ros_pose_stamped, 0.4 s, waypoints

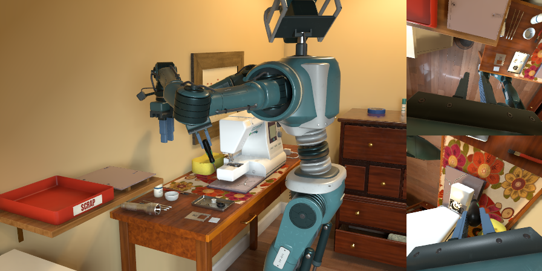R 507 -184 951, -27 -18 -94, 79 51 -33, 25. L 357 329 1098, 0 0 -100, -1 -100 0, 23. Base. Camera -393 1389 1382, 49 -85 -21, -87 -50 -2
right_pose: {position: {x: 0.5067, y: -0.1839, z: 0.9507}, orientation: {x: -0.472, y: -0.866, z: 0.147, w: 0.079}}
right_gripper: {position: 0.0253}
left_pose: {position: {x: 0.3566, y: 0.3286, z: 1.0980}, orientation: {x: -1.000, y: 0.003, z: -0.001, w: 0.001}}
left_gripper: {position: 0.0233}
base: {forward: 0.0000, left: 0.0000, turn_left: 0.000}

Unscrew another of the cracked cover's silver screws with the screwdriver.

right_pose: {position: {x: 0.5064, y: -0.1852, z: 0.9488}, orientation: {x: -0.045, y: -0.986, z: 0.093, w: 0.133}}
right_gripper: {position: 0.0003}
left_pose: {position: {x: 0.3566, y: 0.3283, z: 1.0980}, orientation: {x: -1.000, y: 0.003, z: -0.001, w: 0.001}}
